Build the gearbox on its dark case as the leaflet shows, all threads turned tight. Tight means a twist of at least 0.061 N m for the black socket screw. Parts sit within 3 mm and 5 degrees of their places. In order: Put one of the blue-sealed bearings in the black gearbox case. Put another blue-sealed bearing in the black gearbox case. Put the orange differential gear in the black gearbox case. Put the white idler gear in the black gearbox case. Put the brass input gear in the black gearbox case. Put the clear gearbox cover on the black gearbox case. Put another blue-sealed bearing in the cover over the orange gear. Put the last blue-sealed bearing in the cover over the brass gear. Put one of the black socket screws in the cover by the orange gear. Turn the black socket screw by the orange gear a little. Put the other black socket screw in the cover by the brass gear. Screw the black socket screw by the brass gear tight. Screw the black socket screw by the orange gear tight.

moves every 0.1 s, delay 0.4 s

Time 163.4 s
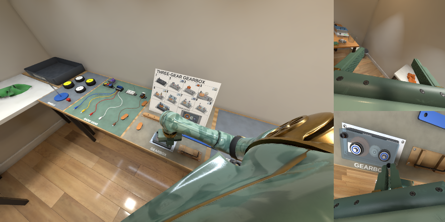C549 R505649317500600499600500497007e572608293 L337508186402506479478471593110e384566235 E469548

R500499500500510500500
hold
hold
R500499500500501500500
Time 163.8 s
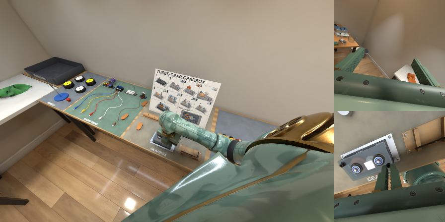C549 R504649317500600500581500442007e569610290 L337508186402506479478471593110e384566235 E469548

R500499500500498500510
R501499500500479500506
R502500500500458500500e506496507
R503500500500447501500
R503500499500445501500e507494508
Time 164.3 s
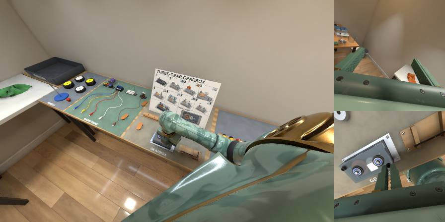C549 R504649317500600500578500438007e569610290 L337508186402506479478471593110e384566235 E469548

R503500500500446501500
R502500500500446501500e505495508
R502500500500446501500
R502499500501449501500e504495506
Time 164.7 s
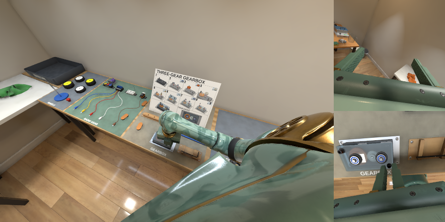C549 R504649317500600500599500484013e571608293 L337508186402506479478471593110e384566235 E469548

R502499500501467500500
R501499500500488500487
R500500500500509500500
R499500499500523500500
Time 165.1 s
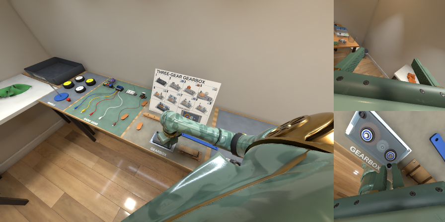C549 R505649317500600499580501560013e573606296 L337508186402506479478471593110e384566235 E469548

R499500499500529500500e497504494
R499500499499530500500
R499500499500531500500
R499500499500529500500
